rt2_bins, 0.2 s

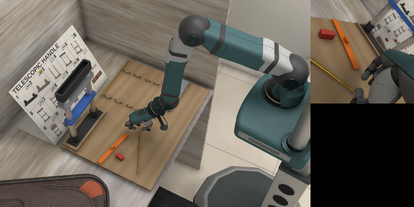R 508 221 47, 3 -3 -100, 89 46 2, 11, tips 17 29 106, 18 65 108, 6 43 74. Base. Camera -82 989 1456, 34 -51 -79, -83 -56 1

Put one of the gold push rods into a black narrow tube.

0 140 109 131 115 123 140 227 128 128 128 128 128 128 128 128 128 128 128 128
